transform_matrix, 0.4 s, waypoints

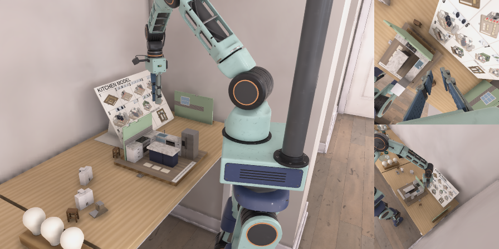R 408 -377 224, 0 0 -100, 58 -81 0, 26. Base. Camera 92 839 662, 13 -90 -41, -99 -15 1
matrix: 0.811 0.585 -0.005 0.408 0.585 -0.811 0.001 -0.377 -0.003 -0.004 -1.000 0.224; gripper: 0.026
base: 0.000 0.000 0.000

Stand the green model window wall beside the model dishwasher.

matrix: 0.994 0.111 -0.004 0.366 0.111 -0.994 -0.001 -0.471 -0.004 0.001 -1.000 0.221
